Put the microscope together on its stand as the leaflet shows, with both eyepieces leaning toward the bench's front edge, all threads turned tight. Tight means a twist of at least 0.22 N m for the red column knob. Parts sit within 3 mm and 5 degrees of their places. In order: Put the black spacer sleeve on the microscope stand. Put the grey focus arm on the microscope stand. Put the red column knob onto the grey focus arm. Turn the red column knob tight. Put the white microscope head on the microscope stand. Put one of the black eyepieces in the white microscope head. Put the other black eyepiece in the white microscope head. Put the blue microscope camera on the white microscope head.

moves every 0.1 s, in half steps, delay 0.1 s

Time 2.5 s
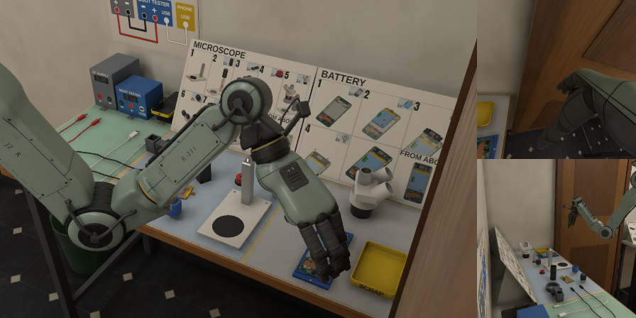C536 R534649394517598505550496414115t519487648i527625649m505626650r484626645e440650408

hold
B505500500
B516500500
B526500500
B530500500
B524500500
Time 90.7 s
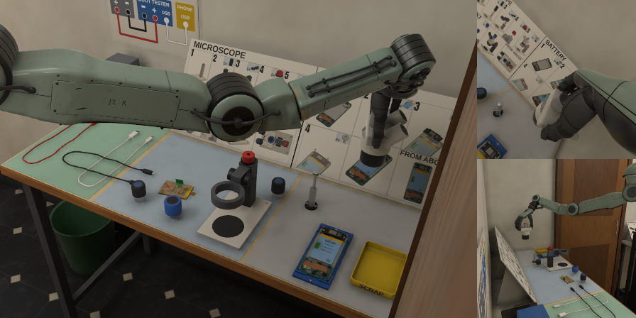C536 R583650485500600500523500597093t520501649i527613650m505614650r484613645e498608435

R498460499e500466500
R497460500e500466500
R497456500e500464500
R498456499e500464500
R498460499e500466500
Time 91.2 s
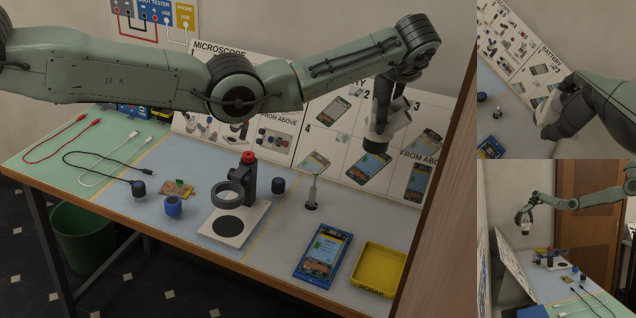C536 R583641486500600500523500597093t520501649i527613650m505614650r484613645e498599435

R498460499e500466500
R498460499e497466500
R497456500e500464500
R496458499e500466500
R497456498e500464500
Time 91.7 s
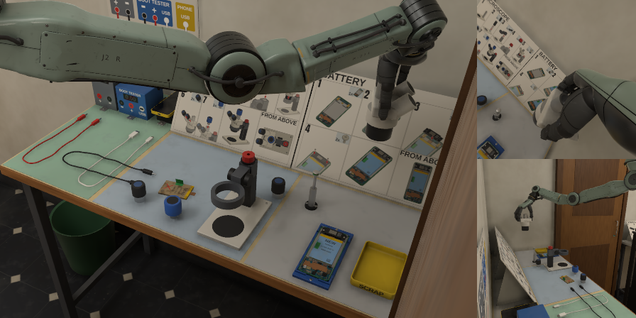C536 R583631486500600500523500597093t520501649i527613650m505614650r484613645e498589435

R498458499e500462500
R498458499e500464500
R497464500e498468499
R497474500e498472499
R497484500
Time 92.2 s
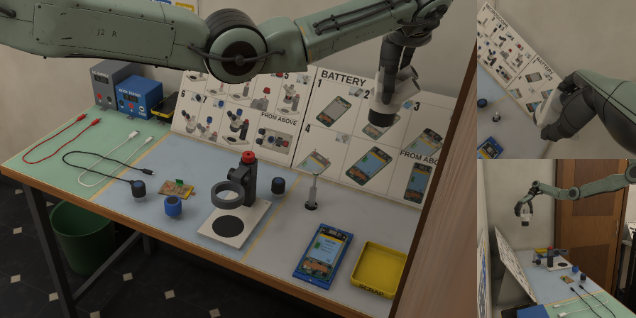C536 R583622485500600500523500597093t520501649i527613650m505614650r484613645e498580435

hold
hold
hold
hold
R497490498
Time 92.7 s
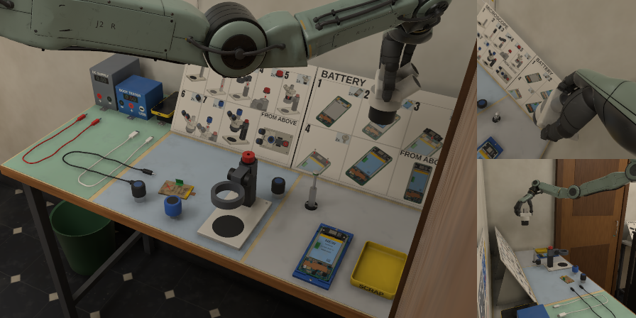C536 R583621486500600500523500597093t520501649i527613650m505614650r484613645e498578435

Rt501542496i499475500r502493501 B495500500
B483500500
B469500500
Rr501494500 B459500500
B456500500
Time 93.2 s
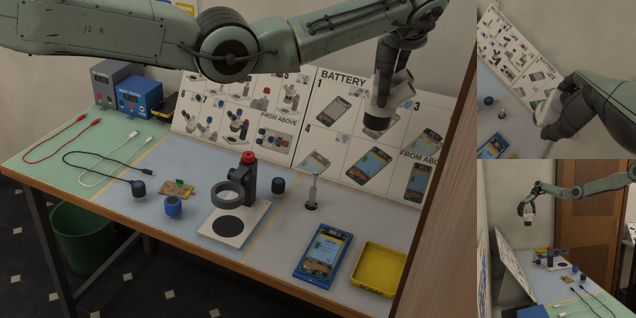C536 R578622479500600500523500597094t520501649i527613650m505614650r484613646e493578430

B460500500
B471500500
B486500500
hold
hold
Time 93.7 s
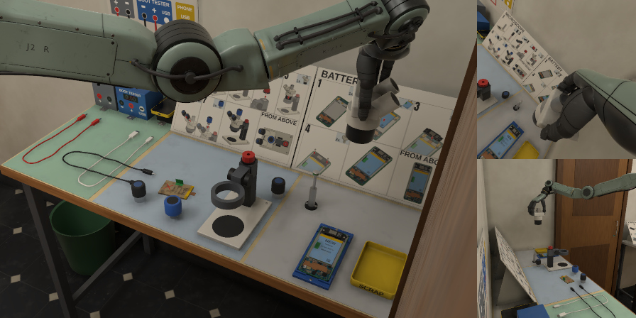C536 R566620465500600501523499597094t520501649i527613650m505613650r484613646e482578415

hold
hold
hold
hold
hold
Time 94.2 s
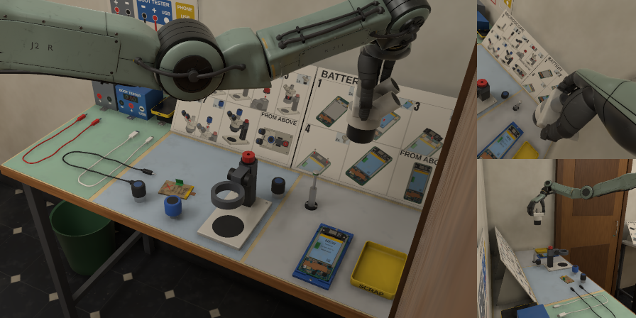C536 R567621466500600500523500597094t520501649i527613650m505613650r484613646e482578416

hold
hold
R480498498500504500500
R462506498501508498500
R456512500501514498500
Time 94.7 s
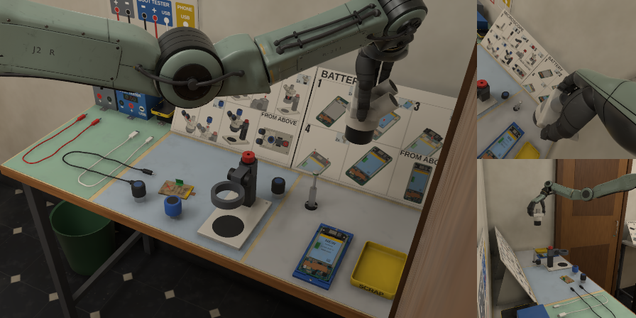C536 R565622466500600500525500597094t520501649i527613650m505613650r484613646e481581416

R457510501500520500500
R457512501499524502500
R456514500500530500500
R454512499500534500500
R454512499500536500500
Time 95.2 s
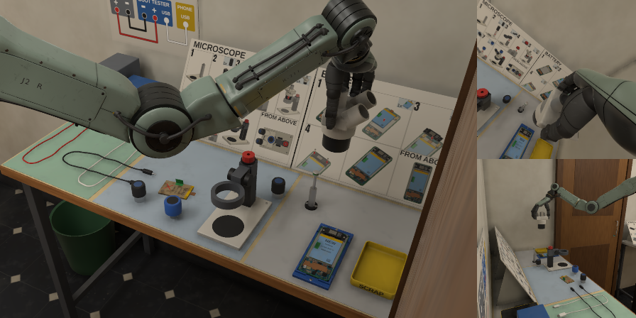C536 R553628467500600501547499588093t520501649i527613650m505613650r484613646e469604416

R456512500498536499500
R457514501497536500500
R457512501499536502500
R458512500500536500500
R457512499498536499500
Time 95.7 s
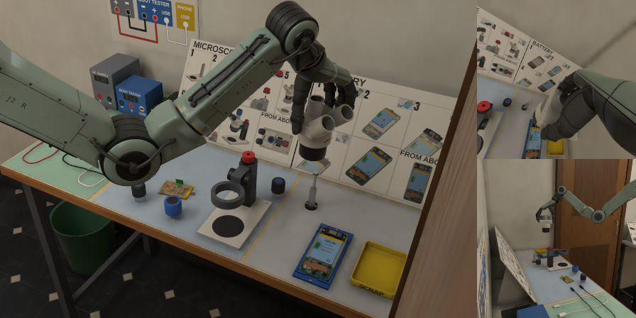C536 R541633467500600501575500566093t520501649i527613650m505613650r484613646e454620417

R456512500498536499500
R456512500500536500500
R457514501499536502500
R457514501497536500500
R457512501498536499500
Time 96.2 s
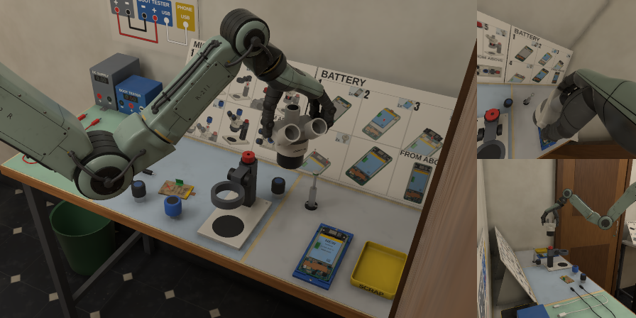C536 R530639467500600501594500535093t520501649i527613650m505613650r484613646e441630419

R456512500500536500500
R456512500499536502500
R456510500497536500500
R457510501497536500500
R457512501499536502500
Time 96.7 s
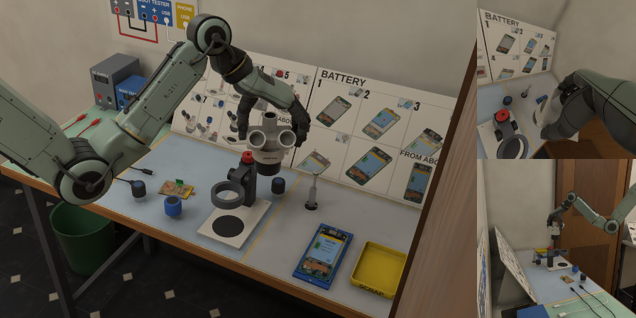C536 R518644467501600500600499500093t520501649i527613650m505613650r484613646e430636422

R456510503500536500500
R454512502497536500500
R449516503497536500500
R448522504499534502500
R450530504499528502500
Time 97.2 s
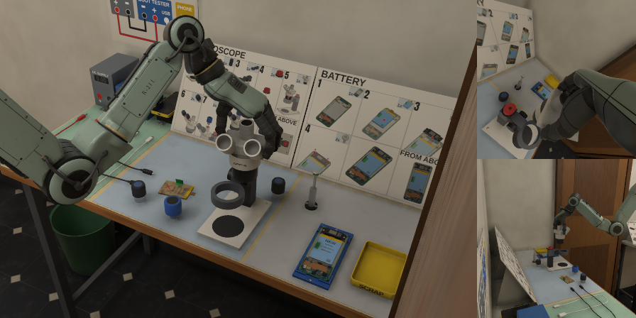C536 R505649468501600500594499465093t520501649i527613650m505613650r484613646e422638425

R457534501499518502500
R473532500499510502500
R487524501
R496510499
R498498499
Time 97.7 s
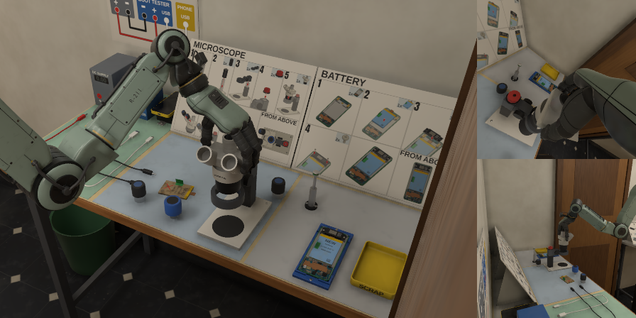C536 R497659469501600500588499453094t520501649i527613650m505613650r484613646e415641424

hold
hold
R499496502499500502500
R499502502498500503500
R499504502
R500506500
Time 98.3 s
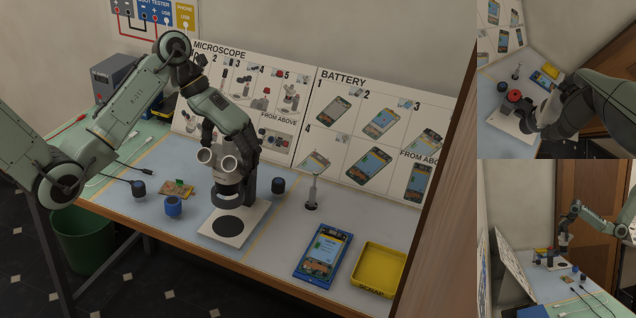C536 R497660469499600499588500453093t520501649i527613650m505613650r484613646e416640424

R498508499
R497510498
R498516499
R500524500
R498526499
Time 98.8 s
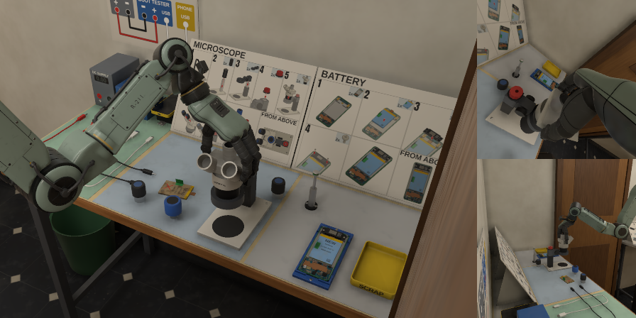C536 R497665469499600499588501453093t520501649i527613650m505613650r484613646e414641423

R500522497
R498514499500498500500
R498510499
hold
hold
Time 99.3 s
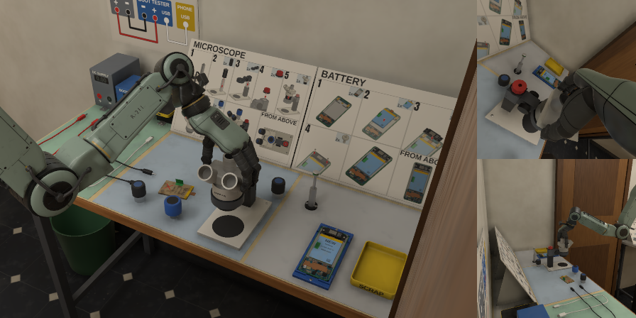C536 R497672469499600499589501454094t520501649i527613650m505613650r484613646e413642421

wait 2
R498500499t500522500i500488501m500494500r500497500
R498498499t500501500i500499500m500499500r500500501
Rt500499500i500501500m500501500r500501500
hold
Ri500501500m500501500r500501500
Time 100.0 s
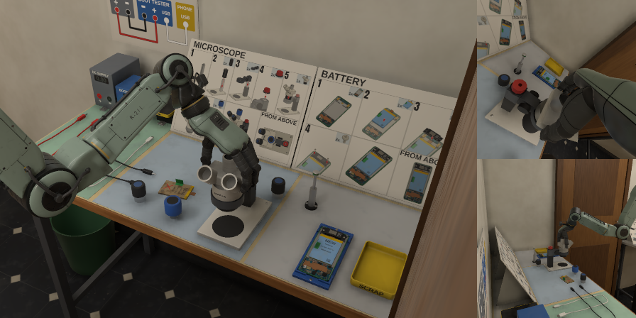C536 R497672469499600499589500454097t520498648i527614650m505614650r484614646e413642421

R498496499t500500501m500501500r500502500
R498488499t500496500i500505500m500505500r500505500
R500476500t500492500i500508500m500508500r500508500
R500462500t500490499i500510499m500510500r500509500
R500454500i500505499m500506500r500507500
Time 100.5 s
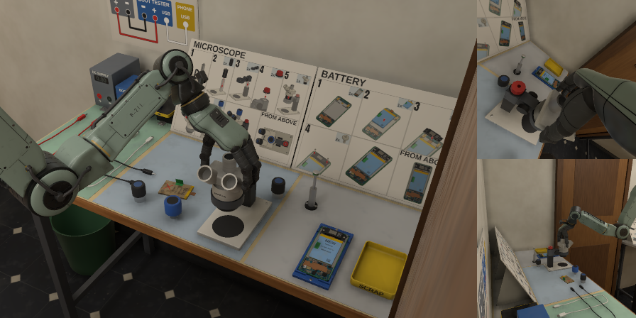C536 R497669469499600499589501454107t520494649i527620650m505620650r484619646e413642421

R502452501
R500456500
R500474500
hold
hold
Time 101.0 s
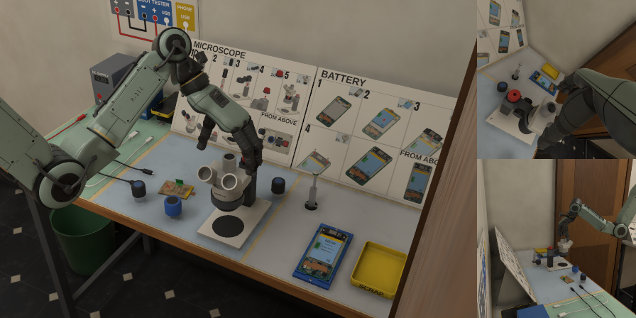C536 R497658469499600499589500454115t520487647i527625649m505625650r484626646e416640424

hold
hold
hold
hold
hold
R500502500
hold
R500500500
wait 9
Ri501500500m501500500r500496500
Ri502500500r500468499
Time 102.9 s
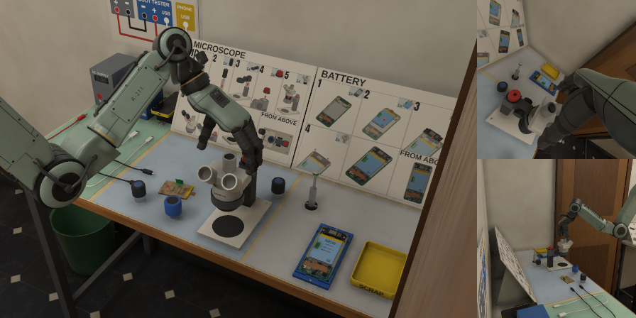C536 R497658469499600499589501454115t520487647i527625649m505625650r484626646e416640424

Ri503500500m502500500r501436478
Rm502500500r502431448
Rm502500500r503456441
Rr502485460
hold
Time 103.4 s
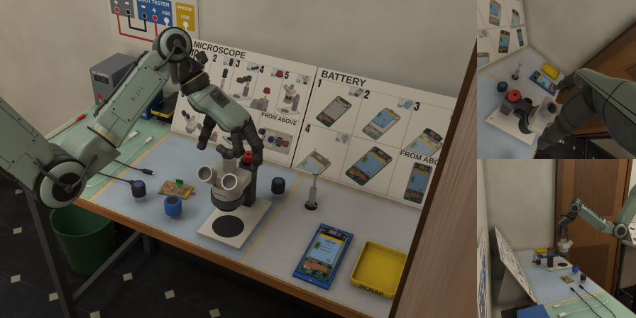C536 R497658469499600499589501454115t520487647i530625649m507625650r486550599e416640424

Rr500499493
Rr500500495
hold
hold
hold
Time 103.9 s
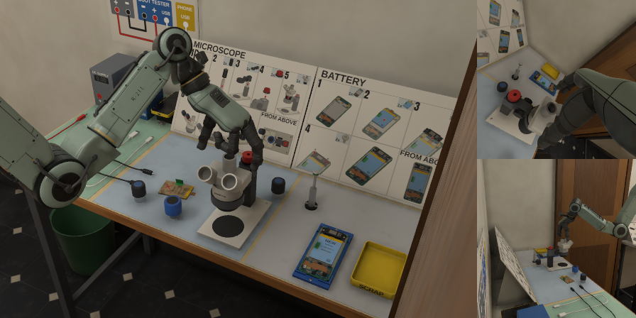C536 R497658469499600499589501454115t520487647i530625649m508625650r487548580e416640424

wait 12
R506498512497496500500t499508501i500493501m500497500
R513498527494490501500t499511501i500490501m500494500
R517500534489482502500t500513501i501488501m500491500
R519500536486474502500t500512500i501489500m500489500
R521500532484472501500t500511500i500489500m500489500
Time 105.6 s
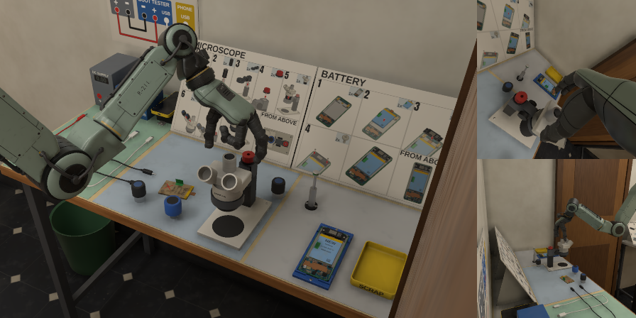C536 R500658475498600492593499464097t520499649i531614650m508618650r487548580e419638428

R524500532484472498500t500511500i500489500m500489500
R525504530485472497500i500489500m500489500
R527506527487472498500t500506500i500495500m500489500
R528510523487472498500t500504500i500495500m500489500
R529510518488476496500i500496500m500495500
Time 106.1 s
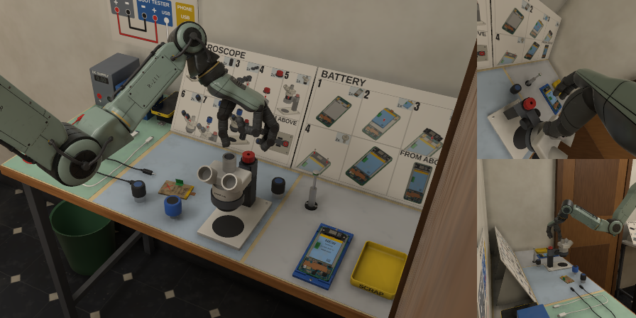C536 R507659482502597477599495491068t520512649i531599650m508601650r487548580e422634433

R527510514491484496500t500504500m500496500
R523510512495490497500r500500499
R513506507t501513499i499494500m500493499r500501497
R504502501t500501500i499500500m501500500r500501500
R500500500i500501500m500501500r500500501
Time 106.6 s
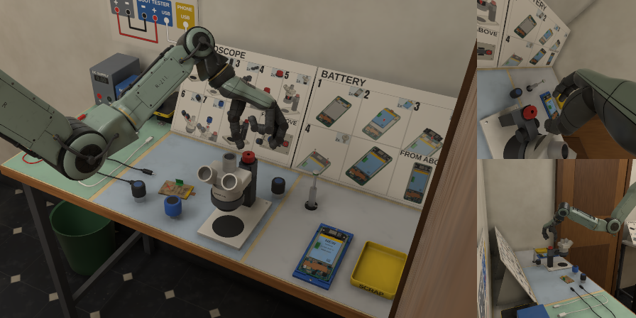C536 R513661485507595471600493502052t520521648i530593650m508593650r486549578e424632435

hold
R500500500m500501500
R500510500e500510500
R500526500e500526500
R500540500e500538500
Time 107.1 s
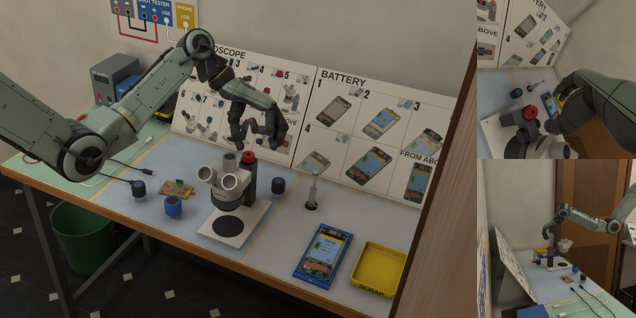C536 R513663485507596471600493502059t520517649i531595650m508595650r487548580e424633435

R500544500e500542500
R500538500e500542500
R500524500e502530501
R500508500
hold
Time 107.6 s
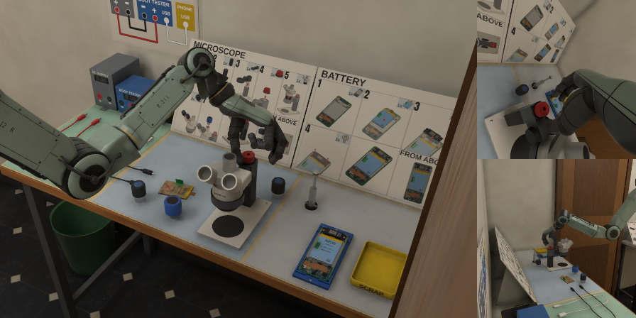C536 R514672485507596471600493502059t520517649i531595650m508595650r487548580e424644435

hold
hold
hold
R516494494499496502500
R533486489496494502500
R544484490493488503500
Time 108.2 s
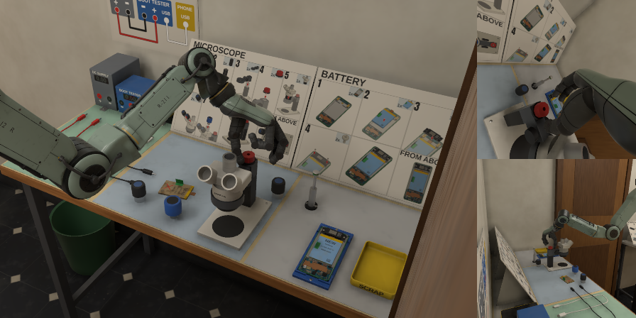C536 R515672485507595471600493504059t520517649i531595650m508595650r487548580e425643435

R551490494490482503500
R550500513489478502500
R546512533487476501500
R542526552486472500500
R536538560484470498500
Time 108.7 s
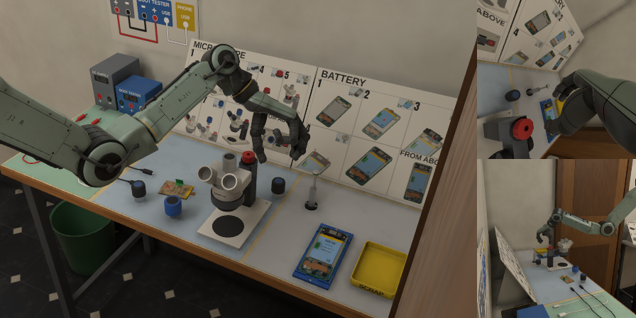C536 R528671486510592463598497521059t520517649i531595650m508595650r487548580e434637439

R521546557485470497500
R506550551486472495500
R488552538489476495500
R475554524493480495500
R475548511496486495500
